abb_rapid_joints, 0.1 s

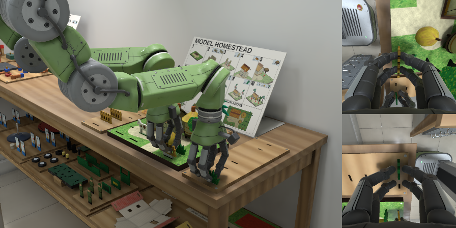R joints 12 -19 37 72 35 -109 -157, 415 -268 22, 0 0 -100, -100 0 0, 12, tips 19 -14 146, 18 14 147, -18 14 146, -18 -14 147. L joints -46 4 24 65 141 104 13, 416 -110 44, 15 0 -99, 99 0 15, 0, tips 18 7 145, 18 -8 146, -18 -8 146, -18 7 146. Torso joints 842. Base. Camera -289 -874 535, 64 68 -35, 73 -69 0
T_ROB_R: MoveAbsJ [11.7,-18.7,37.3,71.5,35.1,-109.2,-156.8], vmax, fine, tool0;
T_ROB_R: g_MoveTo 12.3;
T_ROB_R: Set_thumb [18.7,-14.1,146.0];
T_ROB_R: Set_index [18.4,14.2,147.0];
T_ROB_R: Set_middle [-18.4,14.2,146.4];
T_ROB_R: Set_ring [-18.4,-13.9,146.6];
T_ROB_L: MoveAbsJ [-45.9,3.7,24.0,64.6,141.1,104.2,13.3], vmax, fine, tool0;
T_ROB_L: g_MoveTo 0.0;
T_ROB_L: Set_thumb [18.5,6.6,145.3];
T_ROB_L: Set_index [18.4,-7.8,145.7];
T_ROB_L: Set_middle [-18.4,-7.7,145.8];
T_ROB_L: Set_ring [-18.4,6.5,146.0];
Set_torso [842.1];
Set_base [0.0,0.0,0.0];

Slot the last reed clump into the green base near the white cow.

T_ROB_R: MoveAbsJ [11.7,-18.8,37.3,71.6,35.1,-109.2,-156.8], vmax, fine, tool0;
T_ROB_R: g_MoveTo 12.6;
T_ROB_R: Set_thumb [18.7,-15.0,145.9];
T_ROB_R: Set_index [18.4,14.1,147.1];
T_ROB_R: Set_middle [-18.4,14.3,146.4];
T_ROB_R: Set_ring [-18.4,-14.2,146.7];
T_ROB_L: MoveAbsJ [-45.9,3.8,23.5,64.3,141.6,103.3,13.7], vmax, fine, tool0;
T_ROB_L: Set_thumb [18.5,-16.8,130.7];
T_ROB_L: Set_index [18.4,27.0,121.8];
T_ROB_L: Set_middle [-18.4,26.9,122.3];
T_ROB_L: Set_ring [-18.4,-27.8,121.7];
Set_base [0.2,0.0,0.0];
